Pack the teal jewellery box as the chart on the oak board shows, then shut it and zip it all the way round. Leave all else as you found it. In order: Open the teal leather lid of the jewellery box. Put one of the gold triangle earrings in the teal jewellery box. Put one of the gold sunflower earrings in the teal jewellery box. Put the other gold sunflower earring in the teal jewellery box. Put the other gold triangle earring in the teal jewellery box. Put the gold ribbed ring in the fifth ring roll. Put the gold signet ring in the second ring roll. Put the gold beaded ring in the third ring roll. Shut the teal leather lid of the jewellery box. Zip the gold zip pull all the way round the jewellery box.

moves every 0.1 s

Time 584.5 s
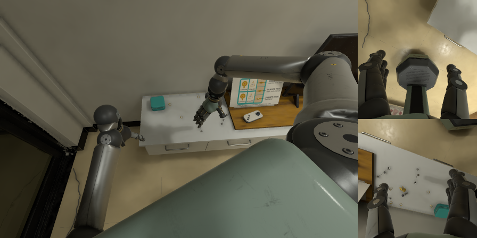C556 R537669368499600500412499453126t500425645i523574647m500574647r477574647e595567333 L439662321500600500588500547126t500576645i523426647m500426647r477426647e434631237 E472556

R500499499 L500499499
B503501497
B511504489
B523507477
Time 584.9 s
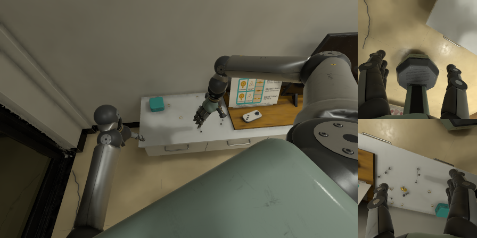C555 R536668369499600500412499453126t500425645i523574647m500574647r477574647e594567334 L438661322500600500588500547126t500576645i523426647m500426647r477426647e434632237 E472556

B534510466
B543512458
B550514451
B555515445
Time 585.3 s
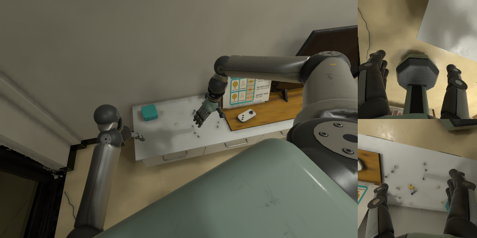C556 R537669369499600500412499453126t500425645i523574647m500574647r477574647e594567334 L439662322500600499588500547126t500576645i523426647m500426647r477426647e436631234 E472556

B557515442
B557515442
B555514444
B551514448
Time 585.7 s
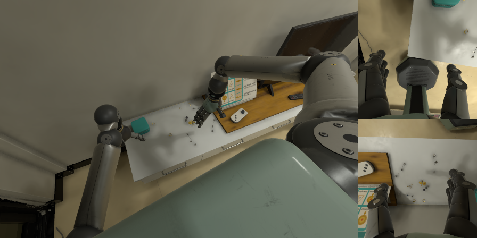C556 R537669368499600500412499453126t500425645i523574647m500574647r477574647e595567333 L439662321500600499588500547126t500576645i523426647m500426647r477426647e436631234 E472556

B545512455
B537510464
B526508474
B515505484
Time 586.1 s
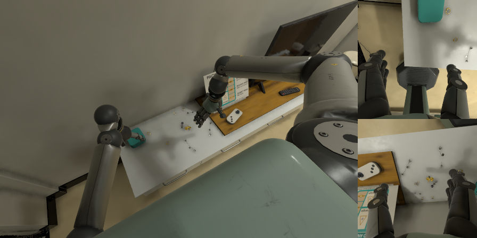C556 R537669368499600500412499453126t500425645i523574647m500574647r477574647e596567332 L439662321500600499588500547126t500576645i523426647m500426647r477426647e435631236 E472556

hold
hold
hold
hold
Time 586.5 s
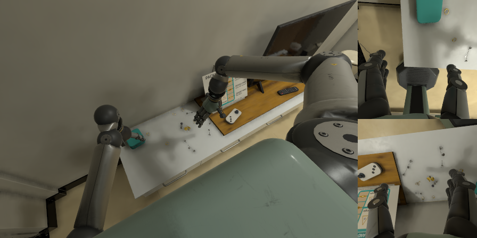C556 R537668368499600500412499453126t500425645i523574647m500574647r477574647e595567333 L439661321500600499588500547126t500576645i523426647m500426647r477426647e434631237 E472556

hold
hold
hold
hold
hold
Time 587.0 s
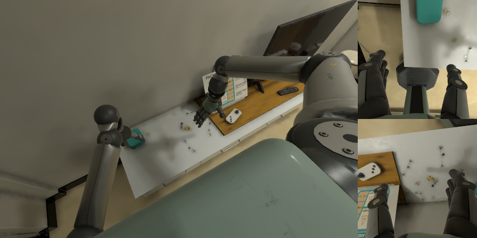C556 R537669368499600500412499453126t500425645i523574647m500574647r477574647e595567333 L439662321500600499588500547126t500576645i523426647m500426647r477426647e434631237 E472556

L498499501501502501500
L496498503502506503500
L495496506503511505500
L493494509504515507500
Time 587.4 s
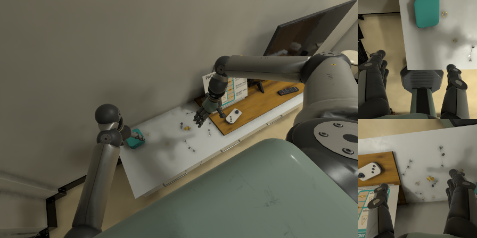C556 R537669368499600500412499453126t500425645i523574647m500574647r477574647e595567333 L437661324495600503593504536126t500576645i523426647m500426647r477426647e433631238 E472556

L491493513505520509500e485496504
L489492515506525511500e481495505
L488490518506529514500e479494505
L488488520505534517500e478493505
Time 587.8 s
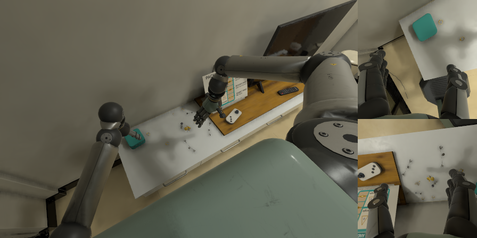C556 R537669368499600500412499453126t500425645i523574647m500574647r477574647e595567333 L432657332480597516598521498126t500576645i523426647m500426647r477426647e425629239 E472556

L489488520504537519500e475491505
L490488521503540522500
L491488521501543524500
L492489519498545526500
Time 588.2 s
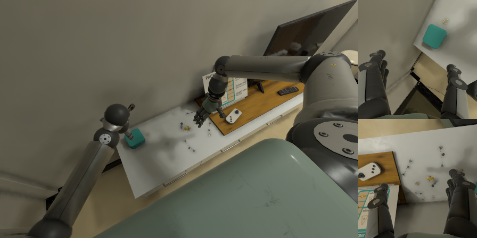C556 R537669368499600500412499453126t500425645i523574647m500574647r477574647e595567333 L428652341464586536566551444126t500576645i523426647m500426647r477426647e413625241 E472556

L494491517496547529500
L495495514494548530500
L495499510492548532500
L496503507489548534500e466478499
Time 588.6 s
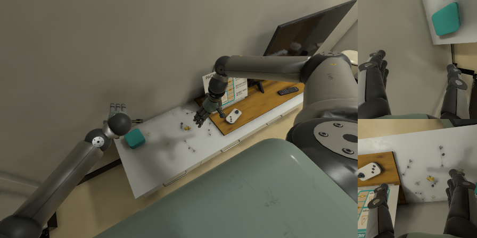C556 R537669368499600500412499453126t500425645i523574647m500574647r477574647e595567333 L426651348460573556486556418126t500576645i523426647m500426647r477426647e398616243 E472556

L497508504487549535500e470479496
L501514501486553536500e470476497
L506522499484557536500e470471502
L511532495483558533500e475469507
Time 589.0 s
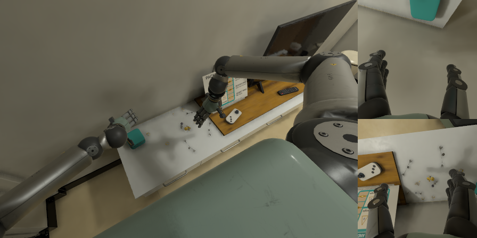C556 R537669368499600500412499453126t500425645i523574647m500574647r477574647e595567333 L428659349474568568411510456126t500576645i523426647m500426647r477426647e385605243 E472556

L510539488482556529500e479468510
L503542478480550523500e483469510
L493542468479545519500e485470509
L482540460477541517500e486469509
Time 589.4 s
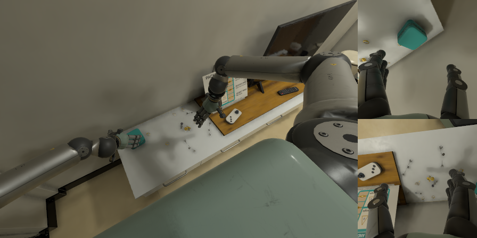C556 R537669368499600500412499453126t500425645i523574647m500574647r477574647e595567333 L429675340495580560405477523126t500576645i523426647m500426647r477426647e377591247 E472556

L473534455477535514500e488471508
L466527452477530511500e490472506
L463520452478525508500e491475504
L462513455479521506500e493477504
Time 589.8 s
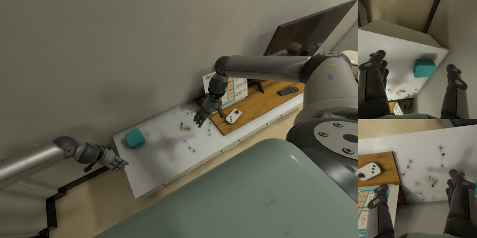C556 R537669368499600500412499453126t500425645i523574647m500574647r477574647e595567333 L414689316502596528435480573126t500576645i523426647m500426647r477426647e371579248 E472556

L464508457481517505500e495480504
L468503462483513504500e496483503
L474500469486509502500e498487504
L479498476490506501500e499490504
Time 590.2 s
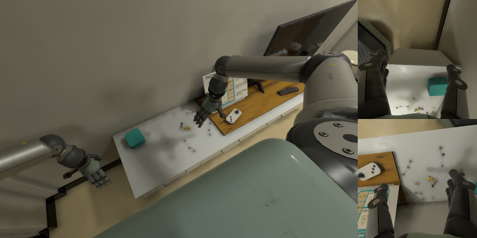C556 R537668368499600500412499453126t500425645i523574647m500574647r477574647e595567333 L400690301501600505450496587126t500576645i523426647m500426647r477426647e369571249 E472556

L485497484493505501500
L492498491496503501500
L498499496
hold
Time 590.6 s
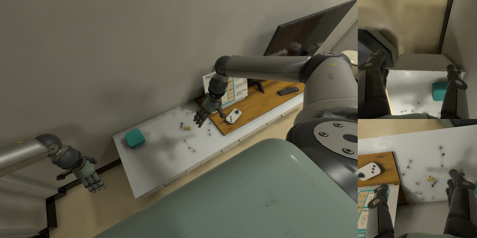C556 R537668368499600500412499453126t500425645i523574647m500574647r477574647e595567333 L397690297500600500454500589126t500576645i523426647m500426647r477426647e368569249 E472556

hold
hold
R499500499500499500500
R494502497500495500500
R486507494499488501500
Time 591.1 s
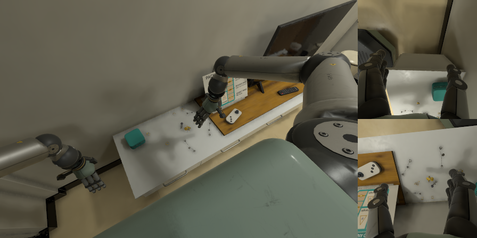C556 R536669368499600500413499450126t500425645i523574647m500574647r477574647e595567334 L397690297500600500454500589126t500576645i523426647m500426647r477426647e368569249 E472556

R477512491499480501500e482504510
R470515488499473501500e475503514
R465517486500467501500e470505515
R463519484500463501500e466506515
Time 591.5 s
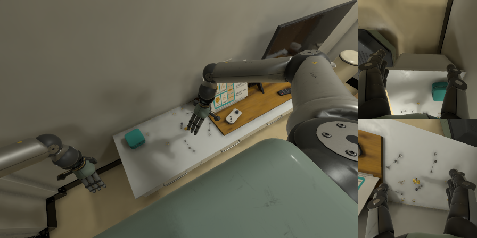C556 R524676363498600498439497421126t500425645i523574647m500574647r477574647e585569339 L398690297500600500454500589126t500576645i523426647m500426647r477426647e369569249 E472556

R462520482500459501500e464505514
R464519481501458501500e463504513
R467517483501459501500e464502511
R472515485501460501500e463500510
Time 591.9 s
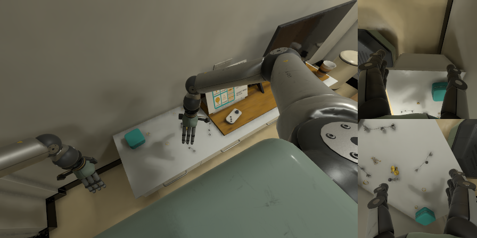C556 R509684356499600498496498400126t500425645i523574647m500574647r477574647e570571344 L398690297500600500454500589126t500576645i523426647m500426647r477426647e369569249 E472556

R477513487502464500500e466498508
R482510489502470500500e472500505
R487507493501477500500e479500503
R493504495501485500500e486500502
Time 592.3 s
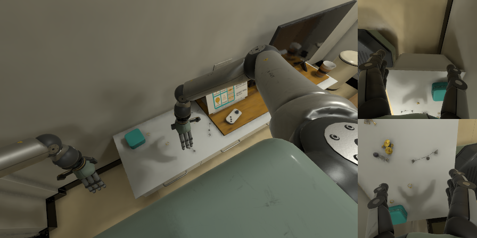C556 R500690351500600499541500409126t500425645i523574647m500574647r477574647e558570347 L398690297500600500454500589126t500576645i523426647m500426647r477426647e369569249 E472556

R497501497
R499500499500498500500
hold
hold
